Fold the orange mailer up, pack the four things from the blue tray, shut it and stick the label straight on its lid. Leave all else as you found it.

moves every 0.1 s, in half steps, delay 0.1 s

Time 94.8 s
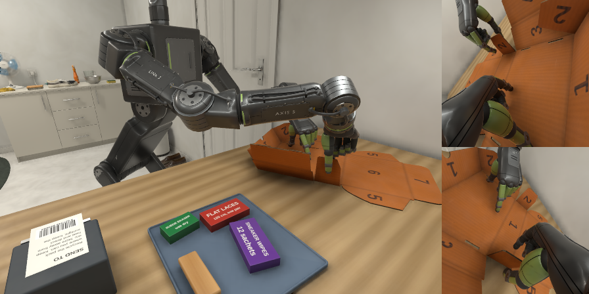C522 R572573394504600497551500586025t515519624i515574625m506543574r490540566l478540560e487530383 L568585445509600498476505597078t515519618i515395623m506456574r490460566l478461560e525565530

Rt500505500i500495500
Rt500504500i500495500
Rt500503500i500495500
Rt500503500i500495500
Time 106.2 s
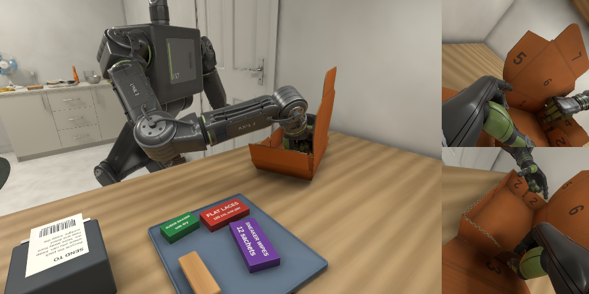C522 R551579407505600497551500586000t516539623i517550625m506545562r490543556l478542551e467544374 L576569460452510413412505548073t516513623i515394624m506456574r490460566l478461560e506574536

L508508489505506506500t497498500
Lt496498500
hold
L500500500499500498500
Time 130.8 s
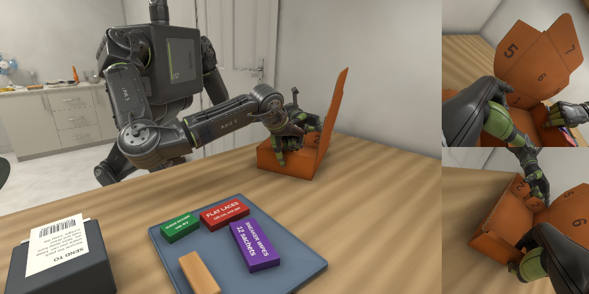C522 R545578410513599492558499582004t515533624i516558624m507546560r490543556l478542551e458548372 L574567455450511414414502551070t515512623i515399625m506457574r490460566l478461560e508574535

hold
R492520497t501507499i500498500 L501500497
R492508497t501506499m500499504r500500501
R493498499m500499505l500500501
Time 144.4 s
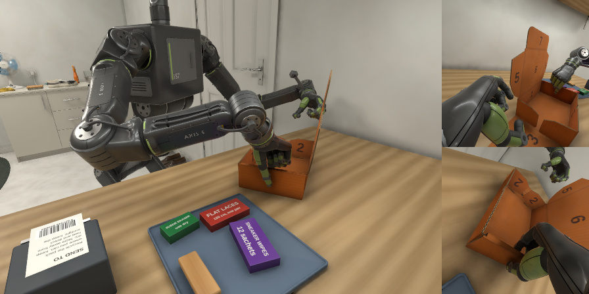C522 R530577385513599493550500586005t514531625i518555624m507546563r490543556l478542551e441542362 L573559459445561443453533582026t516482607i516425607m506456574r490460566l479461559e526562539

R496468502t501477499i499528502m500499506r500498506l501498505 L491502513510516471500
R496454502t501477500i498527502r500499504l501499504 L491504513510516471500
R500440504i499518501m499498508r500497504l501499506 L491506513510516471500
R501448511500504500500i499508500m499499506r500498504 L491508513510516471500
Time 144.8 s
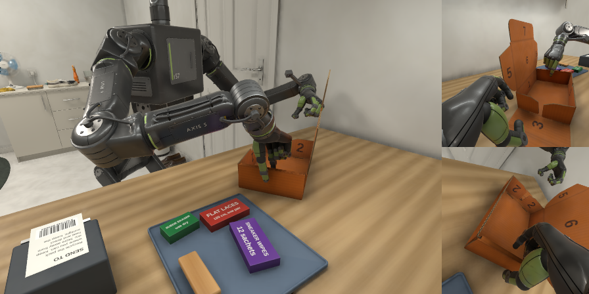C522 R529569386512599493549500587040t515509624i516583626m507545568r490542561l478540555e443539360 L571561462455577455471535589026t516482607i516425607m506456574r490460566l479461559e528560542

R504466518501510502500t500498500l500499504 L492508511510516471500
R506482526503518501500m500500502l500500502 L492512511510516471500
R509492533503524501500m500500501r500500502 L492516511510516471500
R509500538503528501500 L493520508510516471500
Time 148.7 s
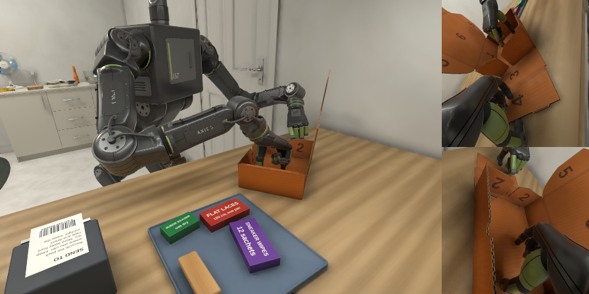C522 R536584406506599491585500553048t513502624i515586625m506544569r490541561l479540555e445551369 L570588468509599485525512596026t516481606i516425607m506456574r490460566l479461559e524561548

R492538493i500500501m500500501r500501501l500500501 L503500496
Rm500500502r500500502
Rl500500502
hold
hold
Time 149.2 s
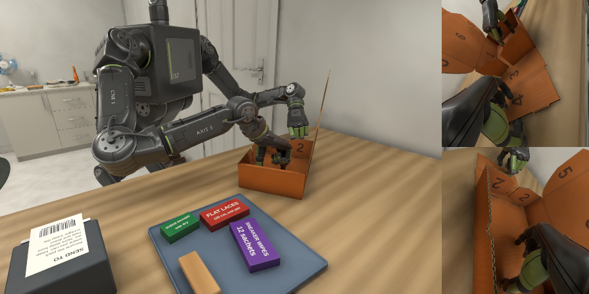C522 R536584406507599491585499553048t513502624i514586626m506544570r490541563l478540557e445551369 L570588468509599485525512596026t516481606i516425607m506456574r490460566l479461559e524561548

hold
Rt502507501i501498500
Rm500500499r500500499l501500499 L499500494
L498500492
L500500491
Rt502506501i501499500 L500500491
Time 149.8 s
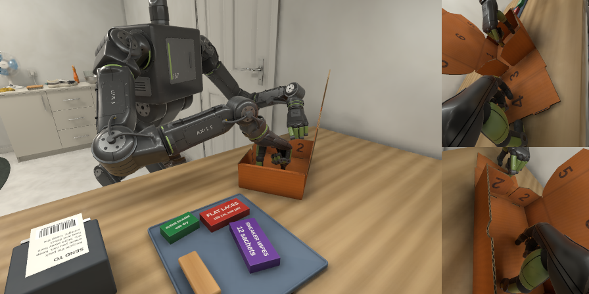C522 R536584406506599491585500553048t513502624i515586625m506544570r490541562l479540556e445551369 L569588467509599485525512596026t516481607i516425607m506456574r490460566l479461559e524561548

L500502491
Rt501505500i501500500m500500501r500500501l500500501 L500500491
Rm500500502 L500500491
Rr500500502 L497502490
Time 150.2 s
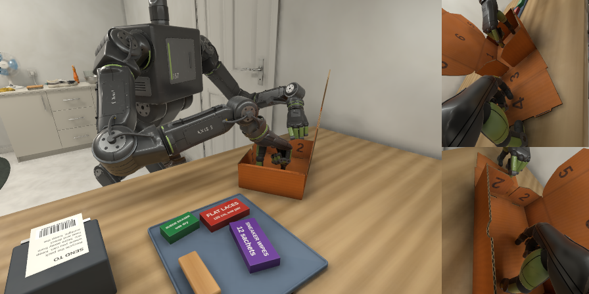C522 R536584406506599491585500553048t514502624i515586625m506544570r490541563l479540557e445551369 L569588466509599485525512596027t516483607i516425607m506456574r490460566l479461559e525562547

Rl500499501 L497502488
Rt501504501i500500501m500500501 L503502496
Rr500500501l500500501 L504502498t501497499
Rt502504501m500500501
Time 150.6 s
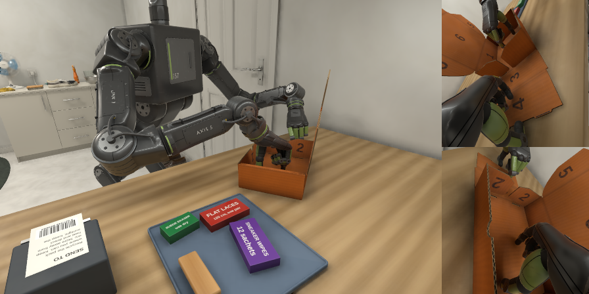C522 R536584406507599491585499553048t513502624i514586625m506544572r490541564l478539558e445551369 L569588466509599485525512596027t516483607i516425607m506456574r490460566l479461559e525561547

hold
Lt501497499
hold
Rt502505501 L498500496
L493500495500498500500t500497499
Ri501500500 L492498493
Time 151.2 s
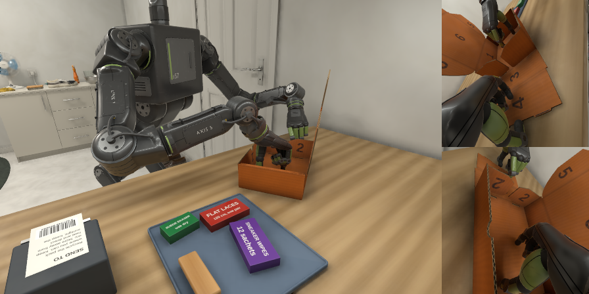C522 R536584406507599491585499553048t513502624i514586626m506544572r490541564l478540558e445551369 L569588467509599485524512596027t516482607i516425607m506456574r490460566l479461559e524562548

Rt502506501m500500499r500500499 L493492490
Rl501500499 L494486487
L496478487
Rt502506501 L494470483t502496498
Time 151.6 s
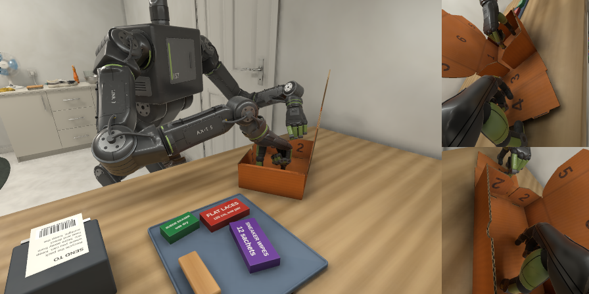C522 R536584406507599491585499553048t513502624i515585625m506544572r490541564l479540557e445551369 L568585467509599486524512596027t515483607i516425607m506456574r490460566l479461559e525561548

Ri501501500 L491466478
Rt502505501 L489466472t502496497
Rm500500501r500500501l500500501 L487470469t502495497
L488476470
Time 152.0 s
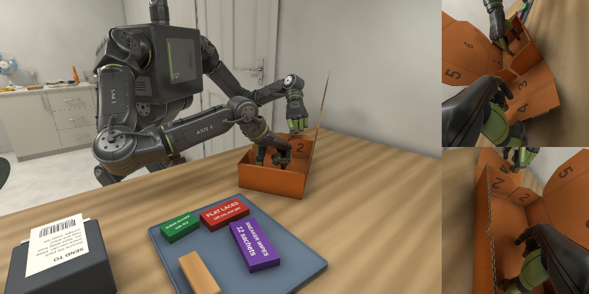C522 R536584406506599490585500553048t513502624i515586625m506544572r490541564l479540557e445551369 L567577464510598486524512596027t516482606i516425607m506456574r490460566l479461559e528560546

L492490479t503496498
L497504495
L507514514t502499499
Ri500501500 L512526525t502500500
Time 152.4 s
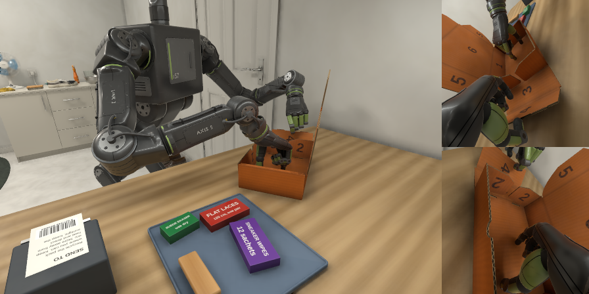C522 R536584406506599490585500553048t514502624i515586625m506544572r490541564l479540558e445551369 L567576464509599485525512596023t518478605i516425607m506456574r490460566l479461559e528559546

Rm500500501 L515540526500498500500t499502501
L511548519t498503502
L506542508
Rr500500501 L501530497
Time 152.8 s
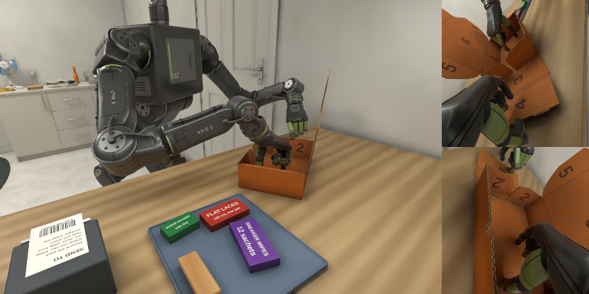C522 R536584406506599490585500553048t513503624i515587625m506544573r490541564l479540558e445551369 L569585468509598485524512596025t517481606i516425607m506456574r490460566l479461559e525561549

L497516488
L496504482
L494494478
L494486478
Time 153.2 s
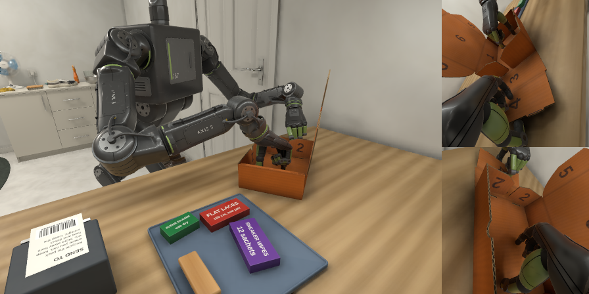C522 R536584406506599490585500553048t513502624i515586625m506544573r490541565l479540558e445551369 L567587466509598485524512596026t516481606i516425607m506456574r490460566l479461559e524562548

L497478484
L497468484
L496458482
L494448478
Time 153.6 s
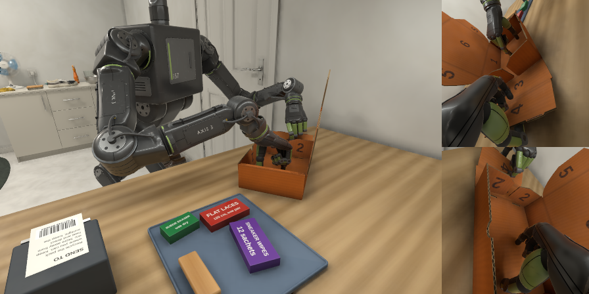C522 R536584406506599490585500553048t513502624i515586625m506544573r490541565l479540558e445551369 L566580463509598485524512596026t516481607i516425607m506456574r490460566l479461559e527560546

L491442471
L488442466
L484442459e522490458
L483446451
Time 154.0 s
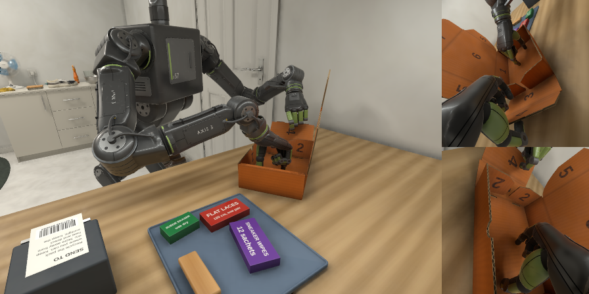C522 R536584406506599490585500553048t513502624i514586625m506544573r490541565l479540558e445551369 L563567456509598485524512596026t516482607i516425607m506456574r490460566l479461559e531558540

L480454445t500500499
L478462442
L476468436
L474478433
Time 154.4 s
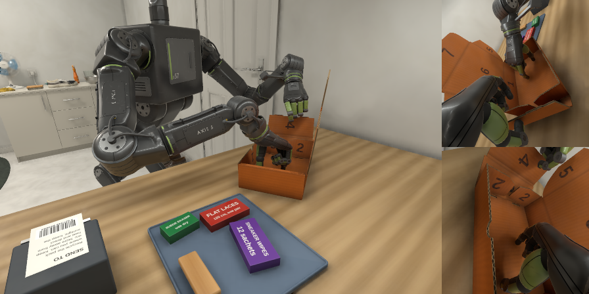C522 R536584406506599490585500553048t513502624i515586625m506544573r490541565l479540558e445551369 L558558444509598485524512596026t517482606i516425607m506456574r490460566l479461559e535555528

L473488431
L478490446
L496482487
L513474523t501500500
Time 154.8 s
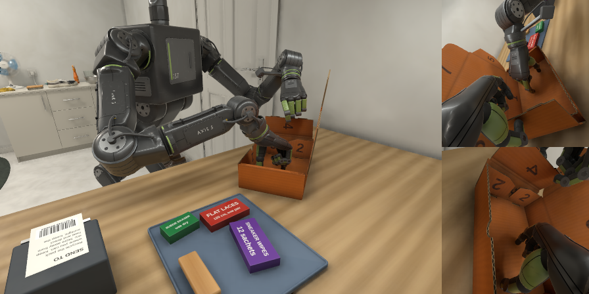C522 R536584406506599490585500553048t514503624i515587625m506544573r490541565l479540558e445551369 L554555434509599486524512596026t516482606i516425607m506456574r490460566l479461559e537553520

L522474541
L521480539
L514492520t499500500
hold
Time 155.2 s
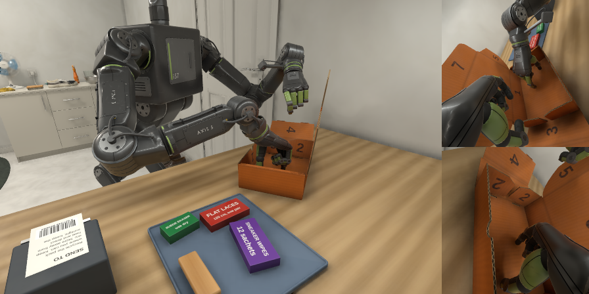C522 R536584406506599490585500553048t513502624i515586625m506544573r490541565l479540558e445551369 L557551442509598485524512596026t517482606i516425607m506456574r490460566l479461559e538552525

hold
L501500497
hold
Lt500501503i500499504m500501503
Lt502506511i500490513m500500516r500501509l500500502
Lt499516517i501478517m499483538r498493534l501502520
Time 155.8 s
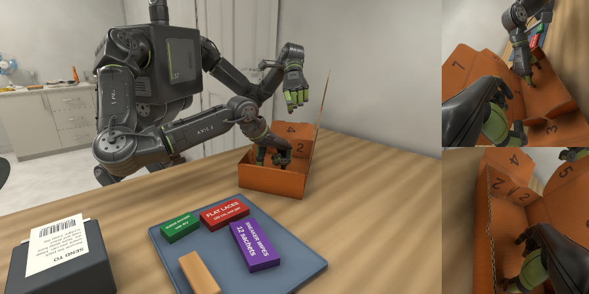C522 R536584406506599490585500553048t513502624i515587625m506544573r490541565l479540558e445551369 L557550442509598485524512596027t516482608i516424610m506457576r490460567l479461559e538552525

Lt499525514i503474511m498449546r496463553l498483544
Lt497524506i505483504m499444534r495438545l494448544
Lt500514501i504494501r498446522l491437524
Lt500505500m500482501r502467503l495456503
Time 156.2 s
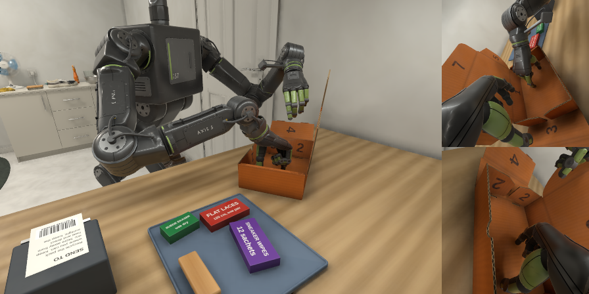C522 R536584406506599490585500553048t513502624i515587625m506544573r490541565l479540558e445551369 L557551442509598485524512596091t515508624i520396624m504408626r485417623l475431609e538552525

Lt500502499i501498499m500490499r502485498l499478493
Li500498499
Lt500496501i500501500m500503500r500500499l501502501
L505502502t500484501i500510500m500512500r500511499l500508504
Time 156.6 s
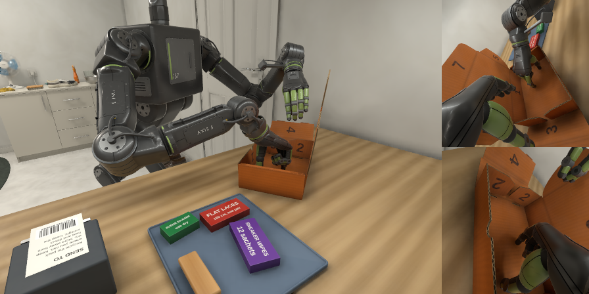C522 R536584406506599490585500553048t513502624i515587625m506544573r490541565l479540558e445551369 L557550442509598485524512596096t515511623i521398625m504394625r487394622l472397603e538552525

L507504510498500501500t500483501m500512500
L511504519495502503500i500507499m500512500r500511500l500510504
L513506527493504503500t500490500i500508499m500512500r500512500l500511502
L517508536492502502500i500510500m500511500r500513500
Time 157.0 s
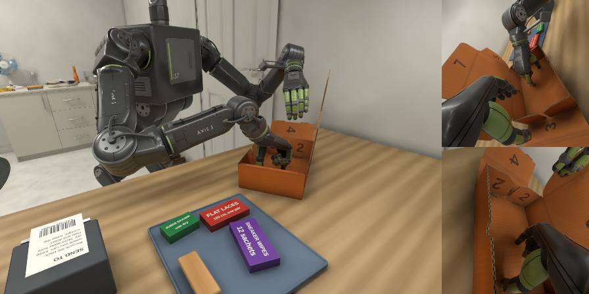C522 R536584406506599490585500553048t513502624i515587625m506544573r490541565l479540558e445551369 L558551445508598482525515596070t515494624i521409626m504409625r487407622l472409608e537553529

L520508541492502502500t500490500i500504500m500501500r500506500l500502500e484514536
L522508545490504503500t500498500i500502500m500502500r500502500l500501500
L522510545490506503500t500495500i500503500m500502500r500501500
L522510545490504503500t501487498i500509499m500507499r500502500
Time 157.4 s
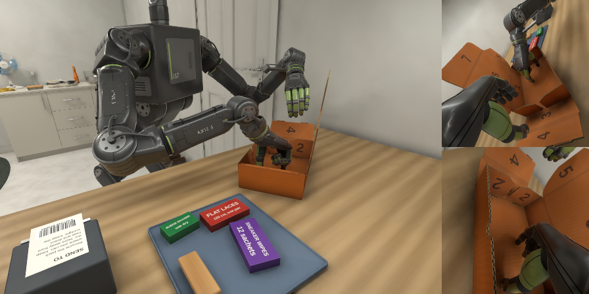C522 R536584406506599490585500553048t513502624i515587625m506544573r490541565l479540558e445551369 L562553455506597475527523594056t515486624i521415626m504416625r488416622l472415609e534555538

L523510547490504503500t500499500i500501500m500501500
L522510545490504503500t500505500i500499500
L522512545490504503500m500498500
L521518543493504503500
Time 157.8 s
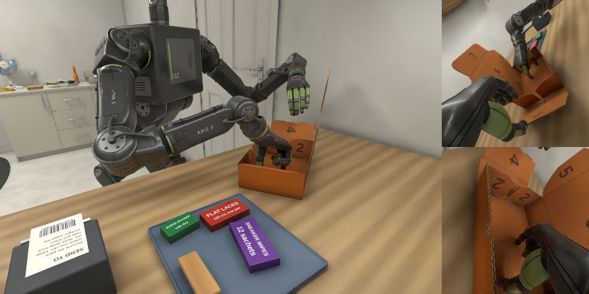C522 R536584406506599490585500553048t513502624i515586625m506544573r490541565l479540558e445551369 L567555465504594466529531590051t515485624i521419625m504418625r488418622l472416609e530557547

L519522540496502502500
L516524532498500501500
L514524524
L513520518
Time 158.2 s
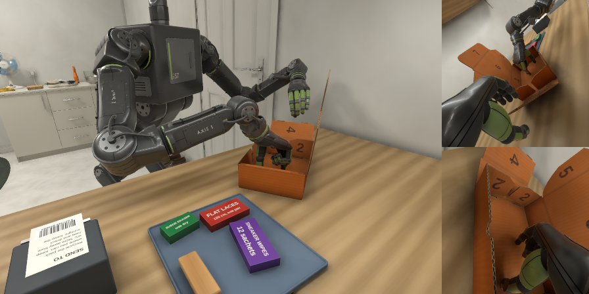C522 R536584406506599490585500553048t513502624i514586625m506544573r490541565l479540558e445551369 L570559474502593463530535589054t515488624i521418625m504418625r488418622l472416609e527558552

L509516514
L504510505
hold
L502500495
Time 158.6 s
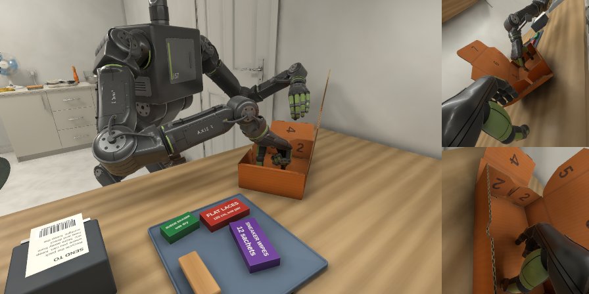C522 R536584406506599490585500553048t513502624i514586625m506544573r490541565l479540558e445551369 L571562477502593463530535589054t515488624i521418625m504418625r488418622l472416609e527558553

hold
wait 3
L504502494
L505504491
hold
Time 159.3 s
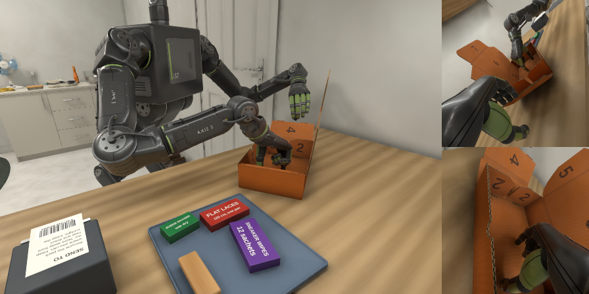C522 R536584406506599490585500553048t513502624i514586625m506544573r490541565l479540558e445551369 L572562477502593463530534589054t515488624i521418625m504418625r488418622l472416609e527558552

L503500496
hold
L503502496
L502526499
L498554501
L488536475
